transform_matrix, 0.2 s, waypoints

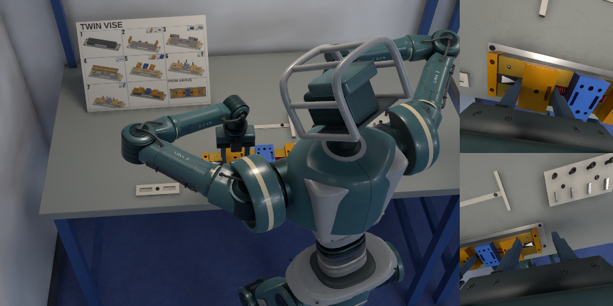R 329 -169 171, 0 0 -100, -35 -94 0, 61. L 359 123 70, 0 0 -100, -34 -94 0, 56. Base. Camera -687 597 1409, 60 -26 -75, -41 -91 -1
right matrix: 0.937 -0.348 -0.005 0.329 -0.348 -0.937 -0.001 -0.169 -0.004 0.003 -1.000 0.171; gripper: 0.061
left matrix: 0.939 -0.345 -0.003 0.359 -0.345 -0.939 0.002 0.123 -0.004 -0.001 -1.000 0.070; gripper: 0.056
base: 0.000 0.000 0.000

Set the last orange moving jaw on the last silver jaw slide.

right matrix: 0.992 -0.128 -0.004 0.344 -0.128 -0.992 -0.002 -0.191 -0.004 0.003 -1.000 0.154; gripper: 0.023
left matrix: 0.939 -0.344 -0.005 0.359 -0.344 -0.939 0.003 0.123 -0.005 -0.001 -1.000 0.070; gripper: 0.071
